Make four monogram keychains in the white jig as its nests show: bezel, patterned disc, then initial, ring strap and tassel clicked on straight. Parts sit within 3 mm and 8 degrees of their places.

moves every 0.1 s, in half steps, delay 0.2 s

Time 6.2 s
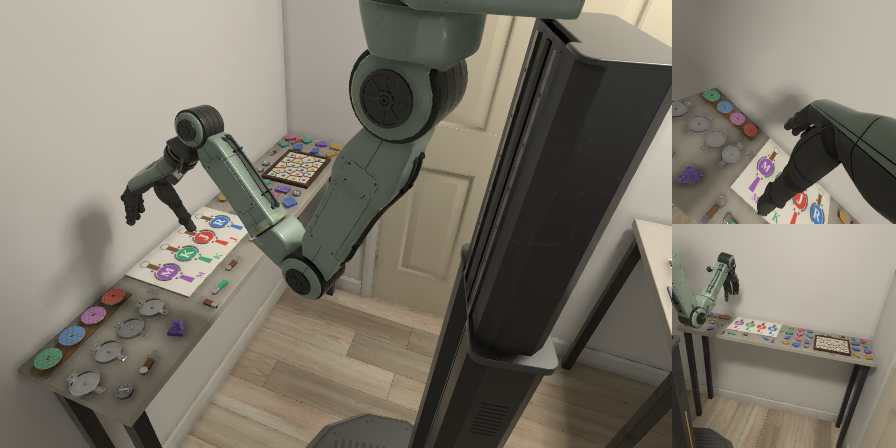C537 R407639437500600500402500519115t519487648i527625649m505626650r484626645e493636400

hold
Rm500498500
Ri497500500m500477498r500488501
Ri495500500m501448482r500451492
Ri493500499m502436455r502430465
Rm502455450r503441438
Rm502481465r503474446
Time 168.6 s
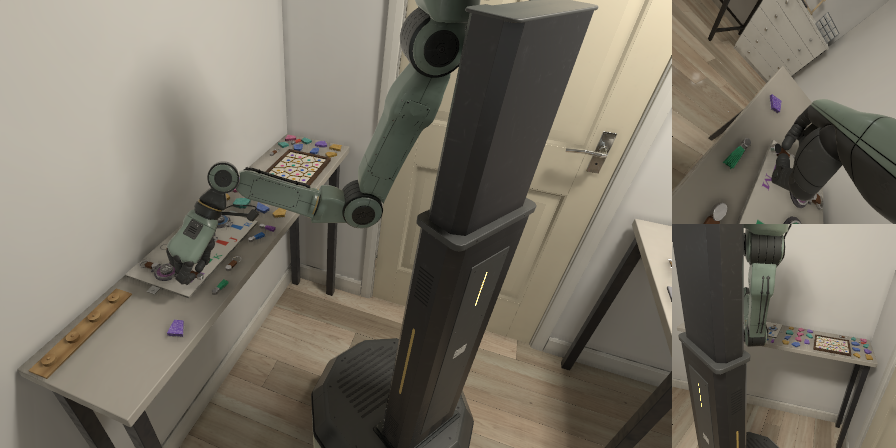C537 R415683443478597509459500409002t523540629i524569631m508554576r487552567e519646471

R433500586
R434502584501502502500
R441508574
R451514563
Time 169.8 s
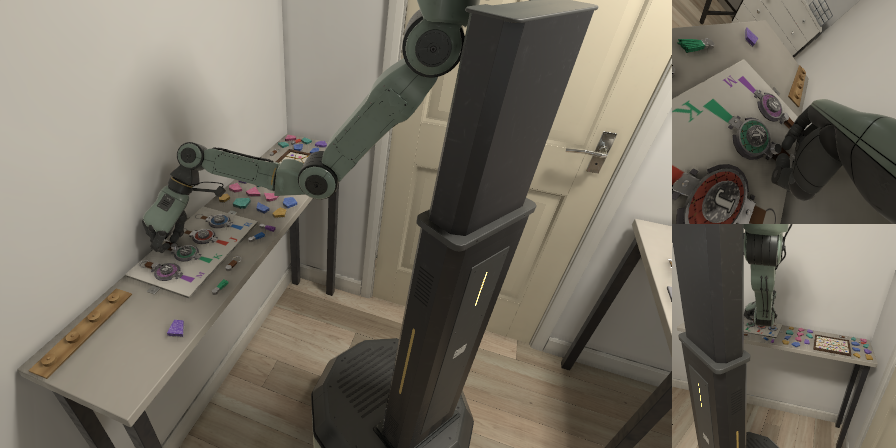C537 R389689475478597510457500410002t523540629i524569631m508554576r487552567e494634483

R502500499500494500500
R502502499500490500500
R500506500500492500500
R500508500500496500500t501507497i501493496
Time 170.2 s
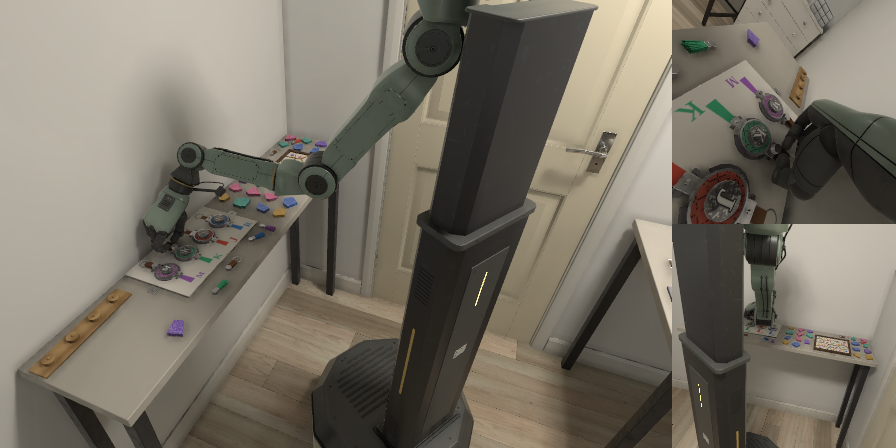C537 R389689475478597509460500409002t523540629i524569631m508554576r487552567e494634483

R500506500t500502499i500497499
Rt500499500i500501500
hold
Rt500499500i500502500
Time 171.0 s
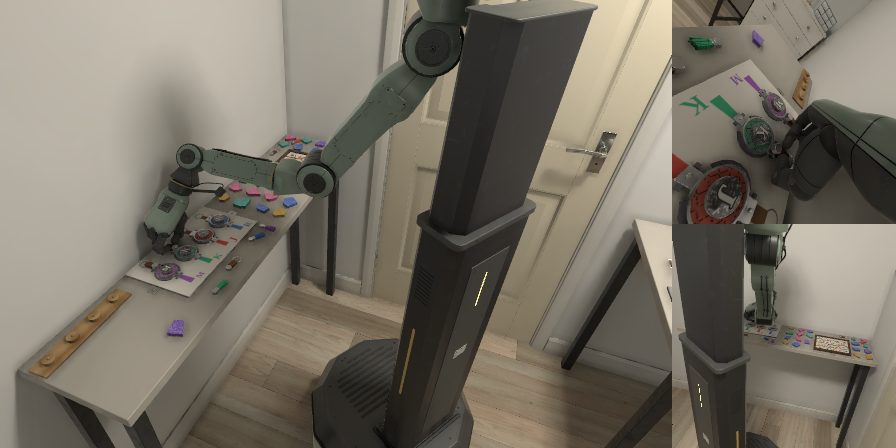C537 R389691475478597509462500407005t522538629i524571631m508554576r487552567e493634484

Rt500499500m500500507r500497508
Rt500501500i500501500m499500507r500499507
Rm499499506r500500505
Rm500499505
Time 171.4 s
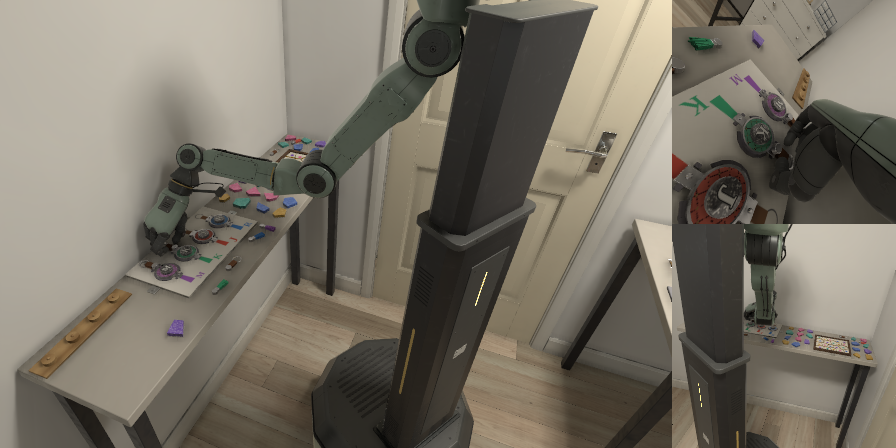C537 R389691475478597509462500407012t522534629i523578630m508554583r487549575e493634484

Rm500500502r500500502
Rm500500501
R502498499m500500501
R502486499
R504474498500502500500
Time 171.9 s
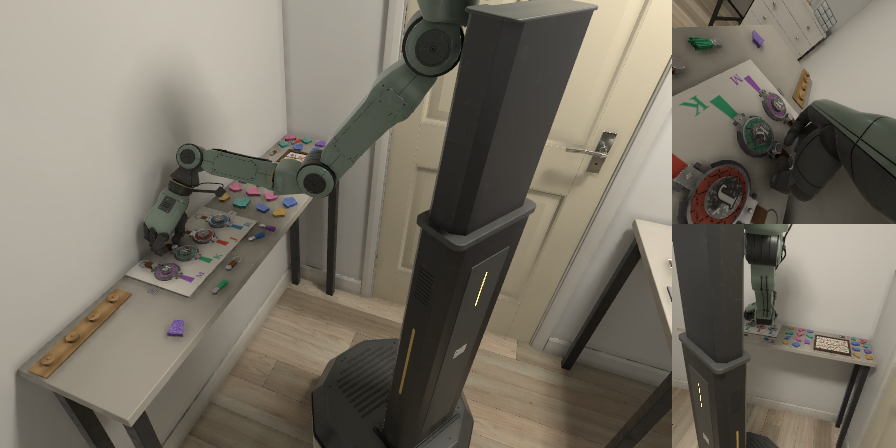C537 R389691475478597509462500407011t522535629i523578631m508553589r487549579e493634484

R518468496500516500500
R535470495498530501500
R548480494498542501500
R557494490496550502500
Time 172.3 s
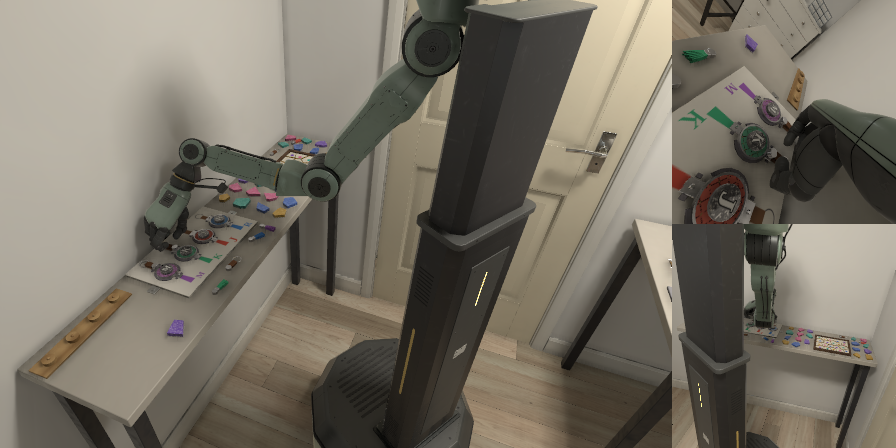C537 R392685475478597510455500411011t522535629i523578631m508552589r487549579e496636483

R561504489497552503500
R559504489499554503500
R559504489499554503500
R561504489499552503500
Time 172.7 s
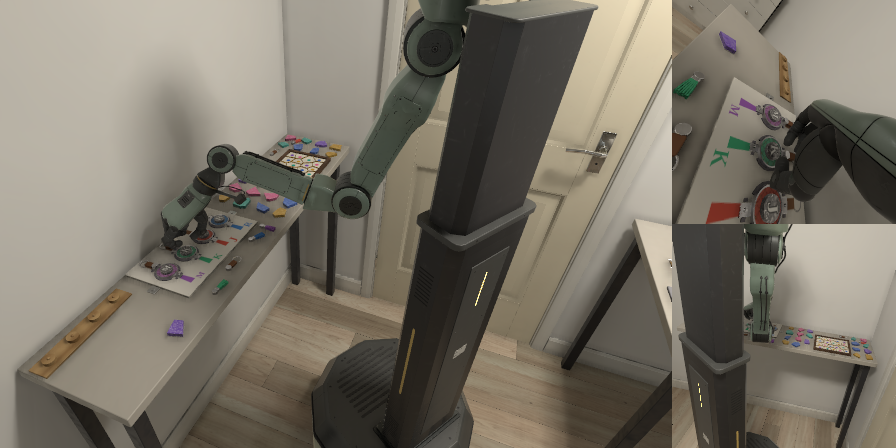C537 R404684473482597516425497434011t522535629i523578631m508552589r487549579e515645478

R561506491500552504500
R560504491500554504500
R559504489500554504500
R557504490499554503500
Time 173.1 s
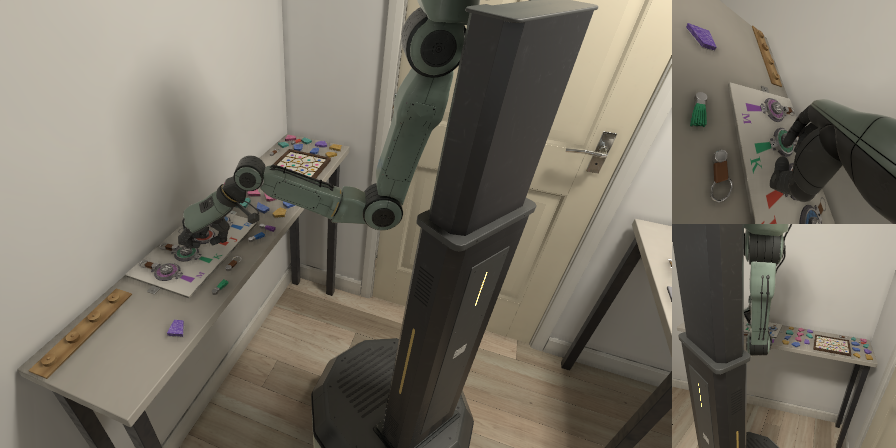C537 R418685471487597521405494469011t522535629i523578631m508552589r487549579e534650473

R557506490499552503500
R557504490502552504500
R553504492502550504500
R545504493501544502500
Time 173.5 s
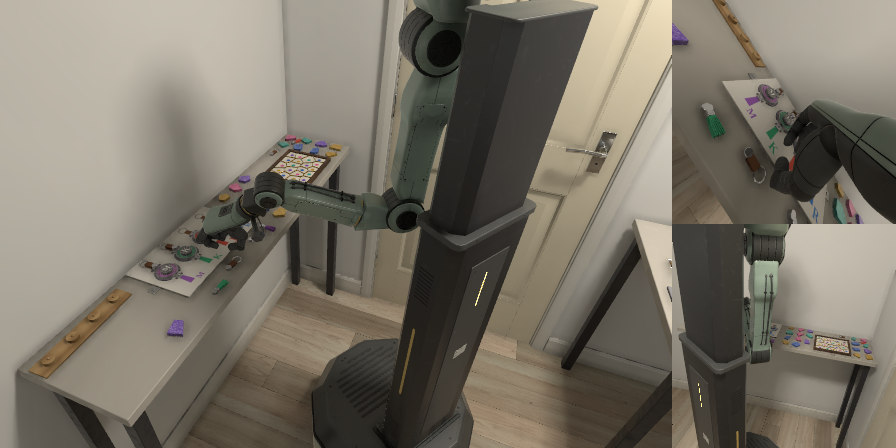C537 R431685469493597525401490509011t522535629i523578631m508552589r487549579e547651472

R533504494500532500500
R523502497502520499500
R510502498502510499500
R504502498
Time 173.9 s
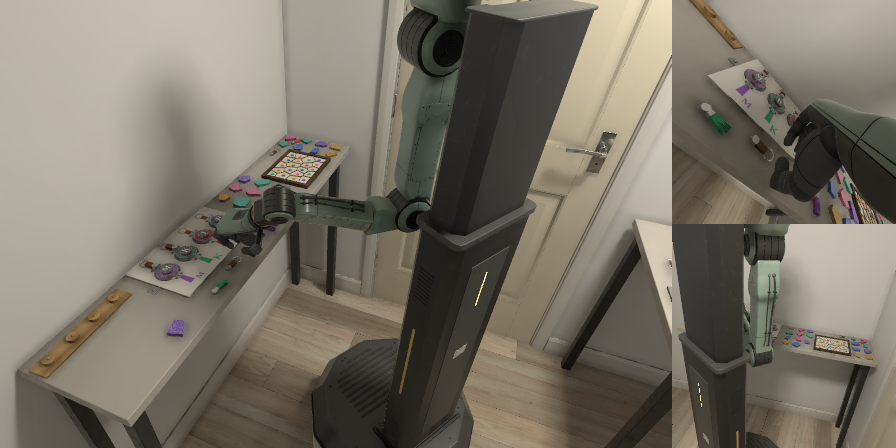C537 R440686468497596526408488536011t522535629i523578631m508552589r487549579e551651473

hold
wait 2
R500502500499500498500
Re500488500
Re503476501
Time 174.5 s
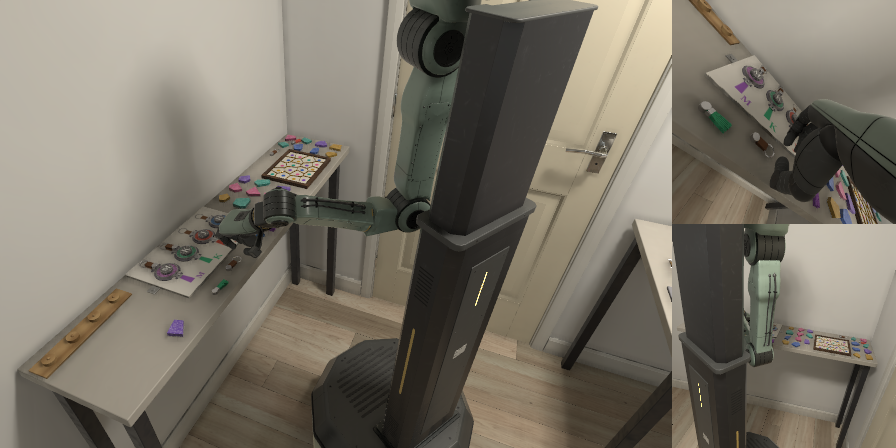C537 R441686468499596527409488539011t522535629i523578631m508552589r487549579e551651473

R500502500e505468502
Re505466502
Re505464502
R500500500e505464502
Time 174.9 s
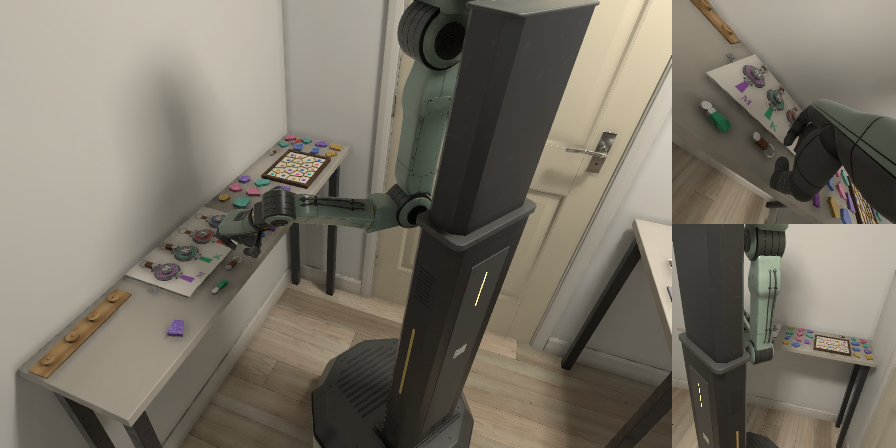C537 R441686468499596527409489539011t522535629i523578631m508552589r487549579e551647473

R500498500e505466502
Re503472501
Re503480501
hold
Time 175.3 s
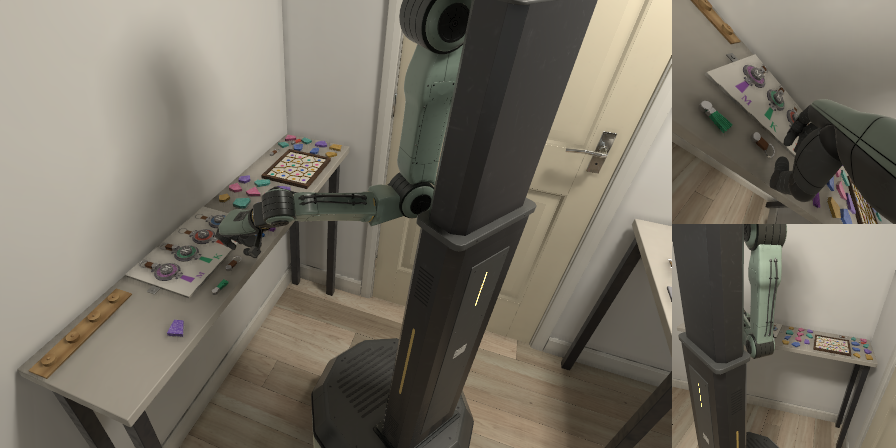C537 R441686468499596527409488539011t522535629i523578631m508552589r487549579e552639473

hold
hold
hold
hold
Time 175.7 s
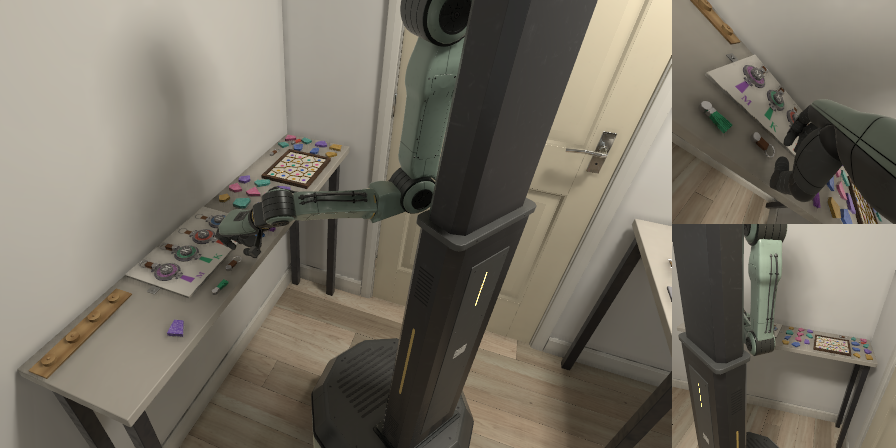C537 R441686468499596527409488539011t522535629i523578631m508552589r487549579e552637473

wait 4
R492504492
R483510486500498500500
R473520479
R471526473500498500500
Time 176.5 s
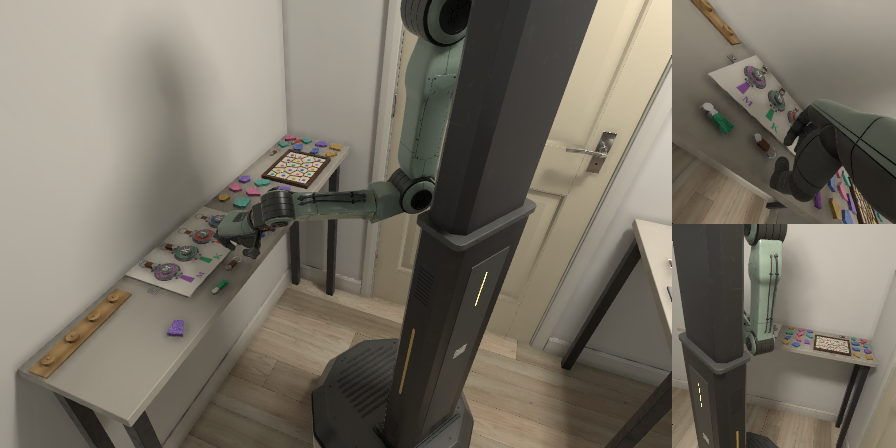C537 R440687467499596527409488539011t522535629i523578631m508552589r487549579e551637473

R479528481
R492524491
R499514498
hold
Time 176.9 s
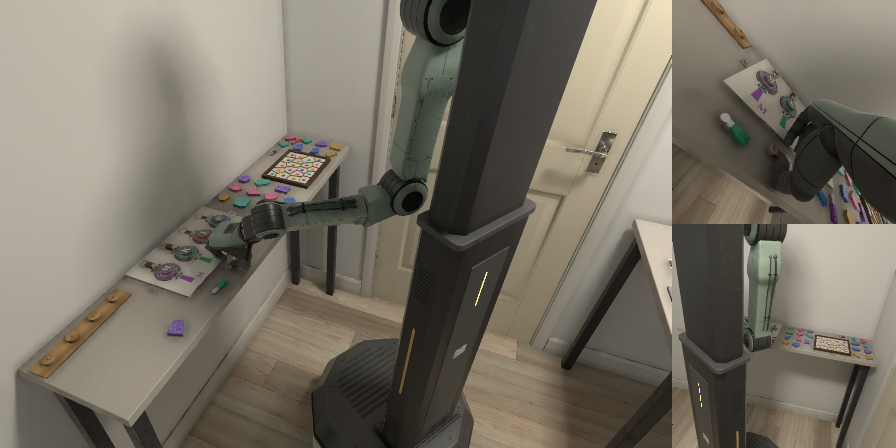C537 R435692463499596527408489538011t522535629i523578631m508552589r487549579e545637471

hold
Rt500501500i500498500
Rt500505500i501495500
Ri501494500
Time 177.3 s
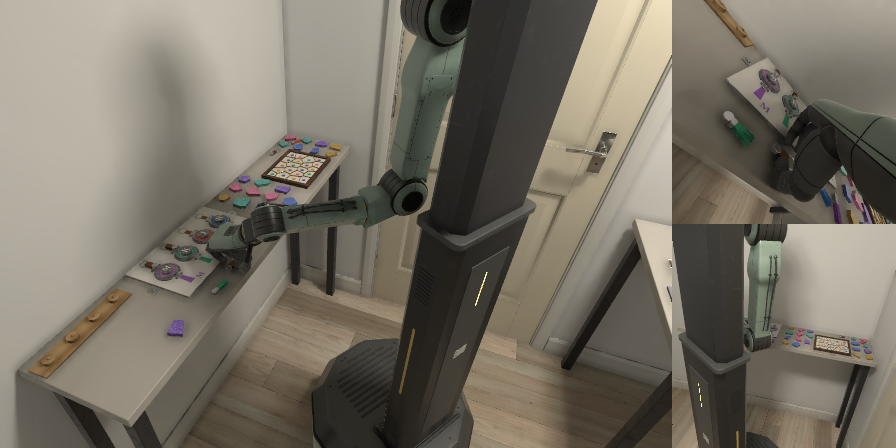C537 R435693462499596527408488538011t522535629i523578631m508552589r487549579e545637471

Ri501494500
Ri500494500
Rt500501500i500494500
Rt500501500i501494500
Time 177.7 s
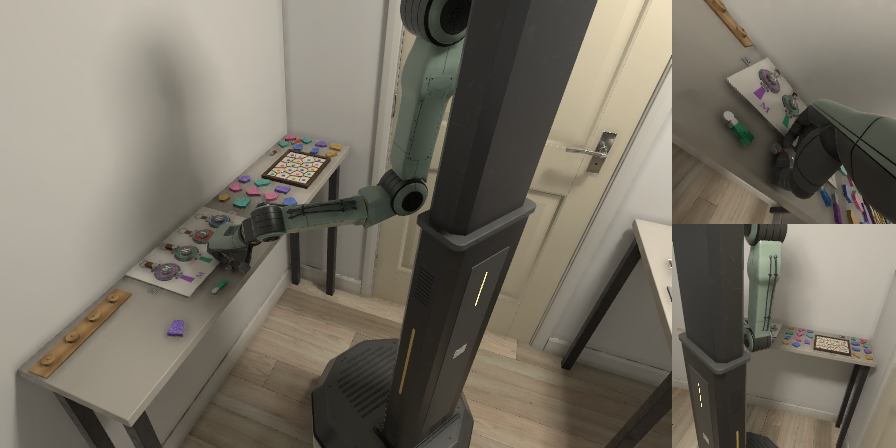C537 R435693462499596527408488538003t522540629i524571631m508552589r487549579e545637471

Rt500500499i500498498
Rt501504498i501496497m500500497r500500498
Rm500500496r500500496
Rt500507497i501494497
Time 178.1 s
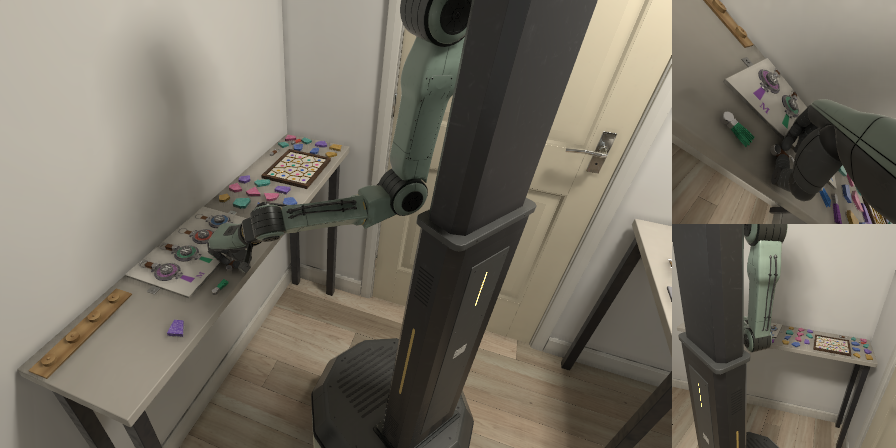C537 R435693462499596527408488538002t522539629i524568631m508552589r487549579e545637471

Rt500508497i501493497m500500496r500500497
Rt501508497m500500496r500500497
Rt501509497i501492496m500500496r500500497
Ri502491495m500500496r500500497
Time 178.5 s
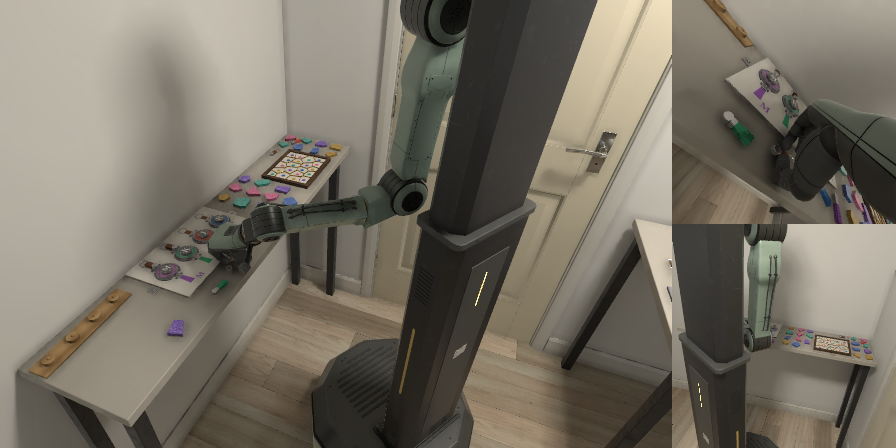C537 R435693462499596527408488538002t522539629i524568631m508553584r487549575e545637471

R500498500t501510496m500500496r500501497
R500488500
R499474503500496500500t502511495i502489494m500501497r500501497
R489456509500486500500
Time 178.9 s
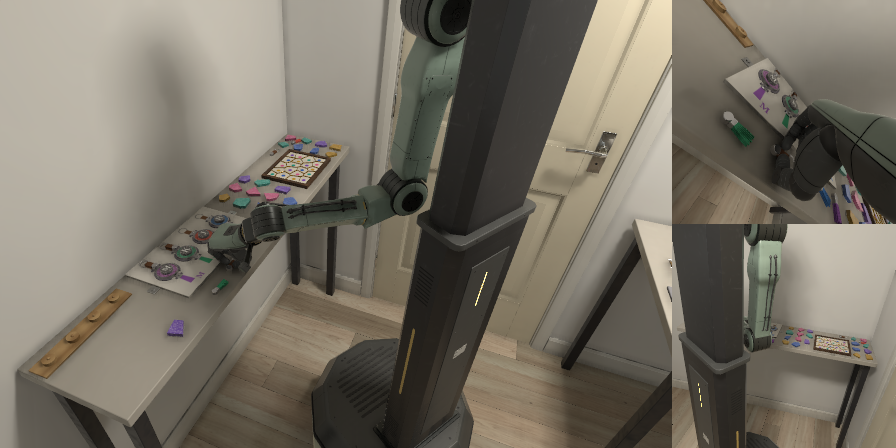C537 R435693462499596527408489538001t522540629i525568631m508553579r487550571e545637471

R479448518500474500500
R470464526500464500500r499502499
R464488531500456500500
R464498533500454500500
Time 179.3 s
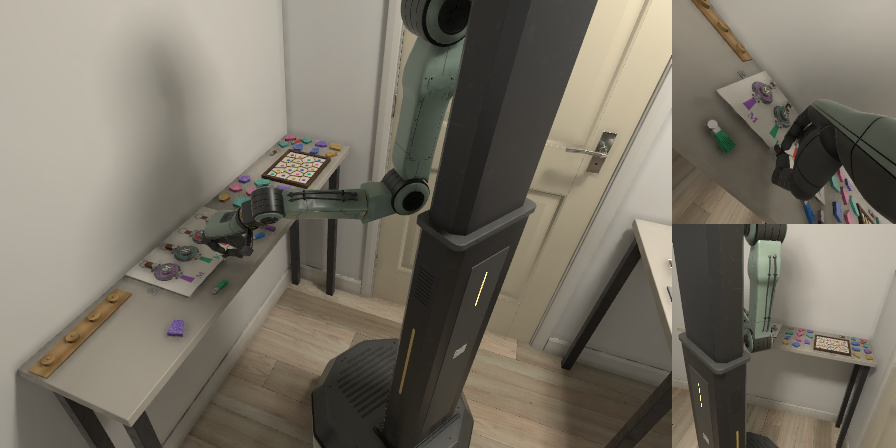C537 R431684465495596526404488524002t522540629i525568631m508554577r487550568e547637471

R465500531500458500500
R467500530499460503500
R467500530499460503500
R467500530500460500500
